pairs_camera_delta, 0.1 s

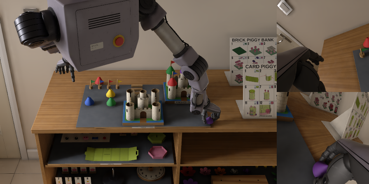R 380 151 2105, 1 86 52, 85 -27 45, 38, tips 15 20 124, 23 74 125, 5 74 125, -11 40 65, -27 38 59. L -390 -93 2219, 1 86 52, 51 44 -74, 96, tips 15 12 123, 26 -105 124, 5 -106 125, -16 -106 122, -40 -102 103. Base. Camera 1251, -1 -86 -52

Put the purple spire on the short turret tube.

R: position x=+0 y=-2 z=-1 grip=-16 thumb thumb_x=+1 thumb_y=+13 thumb_z=-2 index index_x=+0 index_y=-5 index_z=-1 middle middle_x=+0 middle_y=-7 middle_z=-2 ring ring_x=+0 ring_y=+0 ring_z=-3 little little_x=+0 little_y=+0 little_z=-2 | L: position x=+0 y=+0 z=+0
